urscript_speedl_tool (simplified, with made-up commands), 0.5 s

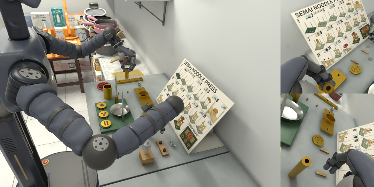R 118 635 662, 0 100 0, -4 0 100, 62, tips 15 8 125, 24 85 126, 6 85 126, -10 40 66, -21 39 60. L -56 531 987, -2 90 -43, -100 1 8, 10, tips 14 -33 124, 24 -58 125, 6 -60 125, -10 -42 57, -22 -41 51. Base. Camera 726, 2 57 82, 100 -4 0

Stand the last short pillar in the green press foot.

right: speedl(in_tool([0.000, 0.000, 0.000, 0.00, 0.00, 0.00]), a=5)
right: rq_move(89)
right: set_thumb([0.000, 0.000, 0.000])
right: set_index([0.000, 0.000, 0.000])
right: set_middle([0.000, 0.000, 0.000])
right: set_ring([0.000, 0.000, 0.000])
right: set_little([0.000, 0.000, 0.000])
left: speedl(in_tool([0.283, -0.011, 0.024, 0.04, -0.08, -0.01]), a=5)
left: rq_move(255)
left: set_thumb([0.002, -0.002, 0.000])
left: set_index([0.000, 0.000, 0.000])
left: set_middle([0.000, 0.000, 0.000])
left: set_ring([0.000, 0.000, 0.000])
left: set_little([0.000, 0.000, 0.000])
set_base([0.000, 0.000, 0.000])
